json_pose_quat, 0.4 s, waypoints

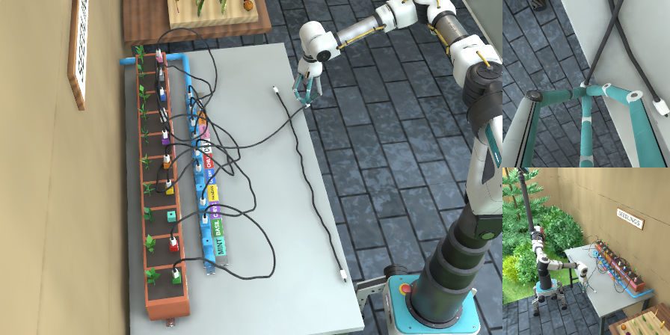R 439 -601 806, 0 0 -100, 70 -71 0, 0, tips 0 -6 199, 6 3 200, -3 2 200. Base. Camera 652 889 2294, -1 -62 -78, -100 1 0
{"arm": {"position": [0.439, -0.601, 0.806], "rotation": [0.001, 0.925, 0.379, -0.001], "gripper": 0.000, "thumb": [0.000, -0.006, 0.199], "index": [0.006, 0.003, 0.200], "middle": [-0.003, 0.002, 0.200]}, "base": [0.000, 0.000, 0.000]}

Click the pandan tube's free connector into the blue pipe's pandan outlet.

{"arm": {"position": [0.449, -0.604, 0.828], "rotation": [0.000, 0.924, 0.383, -0.001], "gripper": 0.001, "thumb": [0.000, 0.003, 0.196], "index": [-0.005, -0.003, 0.195], "middle": [0.007, -0.004, 0.195]}}
